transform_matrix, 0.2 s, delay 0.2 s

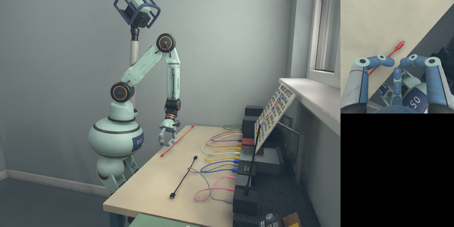R 253 -72 45, -5 -58 -82, -90 -33 29, 15, tips 0 -15 133, 13 8 133, -13 8 132. Base. Camera 692 -1206 487, -32 92 -21, 95 32 -3
matrix: 0.433 -0.900 -0.053 0.253 -0.749 -0.326 -0.576 -0.072 0.501 0.289 -0.816 0.045; gripper: 0.015; thumb: 0.000 -0.015 0.133; index: 0.013 0.008 0.133; middle: -0.013 0.008 0.132
base: 0.000 0.000 0.000

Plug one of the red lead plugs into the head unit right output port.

matrix: 0.437 -0.898 -0.045 0.261 -0.752 -0.338 -0.566 -0.103 0.493 0.281 -0.823 0.022; thumb: 0.000 -0.016 0.132; index: 0.014 0.008 0.132; middle: -0.014 0.008 0.133
